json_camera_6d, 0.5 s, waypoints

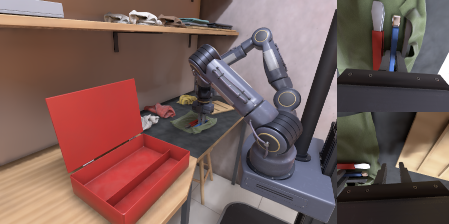R 255 -35 1204, 5 94 32, 61 -29 74, 28. L 186 61 1070, -3 93 38, 77 26 -59, 13. Base. Camera 471, 2 -93 -38
{"right": {"position": [0.255, -0.035, 1.204], "rotation": [-0.794, -0.160, 0.586, 0.606, -0.286, 0.742], "gripper": 0.028}, "left": {"position": [0.186, 0.061, 1.070], "rotation": [0.642, -0.274, 0.717, 0.767, 0.260, -0.587], "gripper": 0.013}, "base": [0.000, 0.000, 0.000]}

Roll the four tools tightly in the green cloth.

{"right": {"position": [0.255, -0.035, 1.204], "rotation": [-0.794, -0.161, 0.586, 0.606, -0.286, 0.743], "gripper": 0.028}, "left": {"position": [0.185, 0.061, 1.070], "rotation": [0.641, -0.273, 0.717, 0.767, 0.258, -0.588], "gripper": 0.009}, "base": [0.000, 0.000, 0.000]}
